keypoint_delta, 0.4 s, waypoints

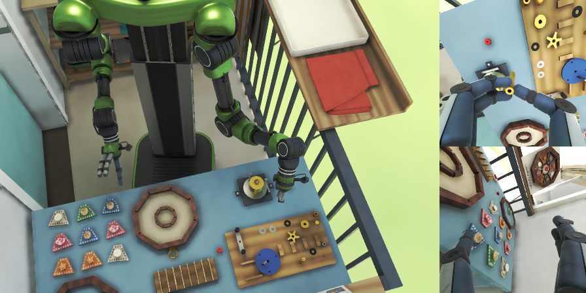R -373 1521 623, 6 15 -99, -26 -95 -16, 126, tips 0 -75 146, 12 74 147, -12 74 147. L 278 1502 569, 0 100 -1, -11 -1 -99, 0, tips 0 9 129, 12 -9 131, -12 -8 130. Base. Camera 1674, 3 89 45, 100 -3 0

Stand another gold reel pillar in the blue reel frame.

R500500500500500500500500500t500500500i500500500m500500500 L458492570496500509500500499t500499499i500503498m500501500 B500500500
